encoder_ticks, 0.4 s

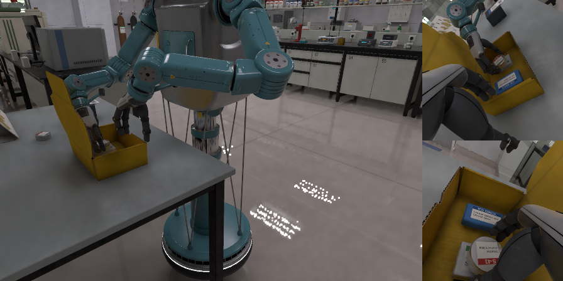R joints 35 18 -42 77 66 -70 -37, 433 -53 844, -24 9 -97, 35 94 0, 73, tips 15 3 124, 21 91 126, 4 90 125. L joints 37 51 -42 109 81 -68 -37, 412 194 952, 0 0 -100, -25 97 0, 73, tips 15 -3 125, 21 -91 126, 4 -91 126. Torso joints 383. Base. Camera 717 878 1247, -59 -69 -41, -76 65 -1
2451,2251,1575,2929,2804,1249,1632,73,15,3,124,21,91,126,4,90,125,2468,2627,1574,3287,2966,1275,1622,73,15,-3,125,21,-91,126,4,-91,126,383,0,0,2048

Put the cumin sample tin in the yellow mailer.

2471,2317,1605,3112,2804,1162,1776,73,15,2,124,21,91,126,4,91,125,2468,2626,1574,3288,2965,1275,1624,73,15,-2,125,21,-91,125,4,-91,126,383,0,0,2048
